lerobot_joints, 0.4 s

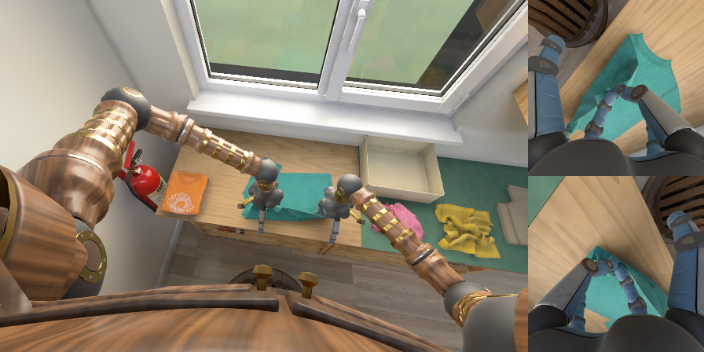R joints 80 35 -120 101 30 -83 -56, 481 -220 902, -1 0 -100, -13 99 0, 0, tips 0 -10 179, 116 0 177, 0 10 180, -116 0 176. L joints 29 69 -131 105 54 -60 4, 463 60 953, 0 0 -100, 1 100 0, 0, tips 0 8 180, 116 0 177, 0 -11 180, -115 0 177. Torso joints 671. Base. Camera 101 9 1897, 46 7 -88, 15 -99 0
{"right_j1.pos": 79.6, "right_j2.pos": 35.1, "right_j3.pos": -119.5, "right_j4.pos": 101.2, "right_j5.pos": 30.4, "right_j6.pos": -83.2, "right_j7.pos": -56.3, "right_grip.pos": 0, "right_thumb_x.pos": 0.0, "right_thumb_y.pos": -9.9, "right_thumb_z.pos": 179.2, "right_index_x.pos": 115.9, "right_index_y.pos": 0.0, "right_index_z.pos": 176.5, "right_middle_x.pos": 0.3, "right_middle_y.pos": 9.6, "right_middle_z.pos": 179.6, "right_ring_x.pos": -116.0, "right_ring_y.pos": 0.0, "right_ring_z.pos": 176.5, "left_j1.pos": 28.6, "left_j2.pos": 68.9, "left_j3.pos": -131.0, "left_j4.pos": 105.3, "left_j5.pos": 54.3, "left_j6.pos": -60.2, "left_j7.pos": 3.8, "left_grip.pos": 0, "left_thumb_x.pos": 0.0, "left_thumb_y.pos": 7.8, "left_thumb_z.pos": 180.1, "left_index_x.pos": 115.6, "left_index_y.pos": 0.0, "left_index_z.pos": 176.9, "left_middle_x.pos": 0.1, "left_middle_y.pos": -11.2, "left_middle_z.pos": 179.7, "left_ring_x.pos": -115.5, "left_ring_y.pos": 0.0, "left_ring_z.pos": 176.9, "t1.pos": 671.1, "forward.pos": 0.0, "left.pos": 0.0, "turn_left.pos": 0.0}

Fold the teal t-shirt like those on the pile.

{"right_j1.pos": 76.8, "right_j2.pos": 34.1, "right_j3.pos": -116.9, "right_j4.pos": 97.9, "right_j5.pos": 30.3, "right_j6.pos": -82.0, "right_j7.pos": -57.3, "right_grip.pos": 0, "right_thumb_x.pos": 0.0, "right_thumb_y.pos": 17.2, "right_thumb_z.pos": 160.5, "right_index_x.pos": 116.3, "right_index_y.pos": 0.0, "right_index_z.pos": 176.2, "right_middle_x.pos": 0.3, "right_middle_y.pos": -28.5, "right_middle_z.pos": 149.7, "right_ring_x.pos": -116.4, "right_ring_y.pos": 0.0, "right_ring_z.pos": 176.1, "left_j1.pos": 27.5, "left_j2.pos": 67.4, "left_j3.pos": -130.6, "left_j4.pos": 97.7, "left_j5.pos": 56.2, "left_j6.pos": -57.2, "left_j7.pos": -1.6, "left_grip.pos": 0, "left_thumb_x.pos": 0.0, "left_thumb_y.pos": -21.7, "left_thumb_z.pos": 159.2, "left_index_x.pos": 115.8, "left_index_y.pos": 0.0, "left_index_z.pos": 176.4, "left_middle_x.pos": 0.1, "left_middle_y.pos": 27.8, "left_middle_z.pos": 149.7, "left_ring_x.pos": -115.8, "left_ring_y.pos": 0.0, "left_ring_z.pos": 176.5, "t1.pos": 671.1, "forward.pos": 0.0, "left.pos": -0.1, "turn_left.pos": 0.0}
